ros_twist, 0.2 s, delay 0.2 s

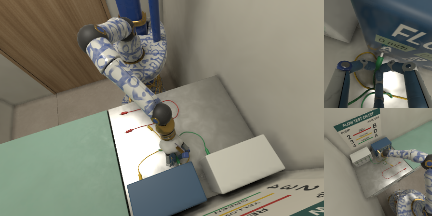R 671 249 32, 46 22 -86, 19 -97 -15, 6, tips 0 -14 133, 8 8 132, -4 6 131. Base. Camera 761 218 731, -43 -4 -90, 0 100 -4

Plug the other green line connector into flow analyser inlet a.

twist: {linear: {x: 0.007, y: 0.001, z: 0.009}, angular: {x: 0.04, y: -0.10, z: 0.00}}
gripper: {position: 0.000}
thumb: {thumb_x: 0.000, thumb_y: 0.000, thumb_z: 0.000}
index: {index_x: -0.005, index_y: -0.002, index_z: -0.002}
middle: {middle_x: 0.000, middle_y: 0.000, middle_z: 0.000}
cmd_vel: {linear: {x: 0.000, y: 0.000}, angular: {z: 0.00}}
